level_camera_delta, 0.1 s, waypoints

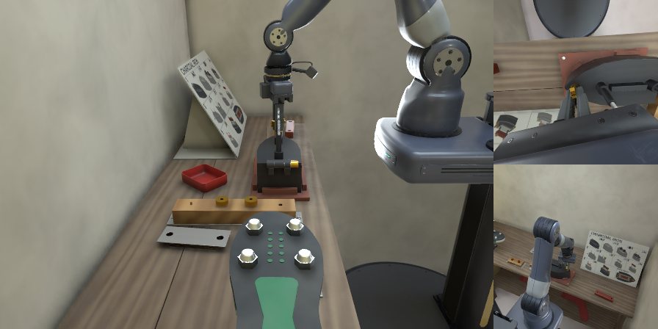R 72 293 917, 0 100 0, 17 0 -99, 7. Base. Camera 412, -1 40 92, 100 4 0

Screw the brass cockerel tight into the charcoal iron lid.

R500500500500501499493 B500500500
